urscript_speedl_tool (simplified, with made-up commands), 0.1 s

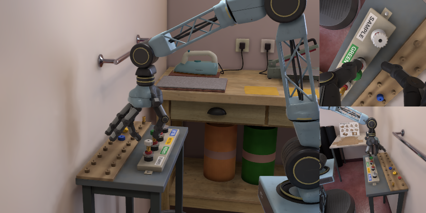R -46 523 1433, 0 100 0, -94 0 -34, 41, tips 0 -36 177, 30 125 157, 0 28 178, -30 124 157. Camera 607, 0 28 96, 100 0 0

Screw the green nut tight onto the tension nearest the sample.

speedl(in_tool([-0.090, 0.025, 0.003, 0.00, 0.00, 0.00]), a=5)
rq_move(201)
set_thumb([0.000, 0.000, 0.000])
set_index([0.000, 0.000, 0.000])
set_middle([0.000, 0.000, 0.000])
set_ring([0.000, 0.000, 0.000])
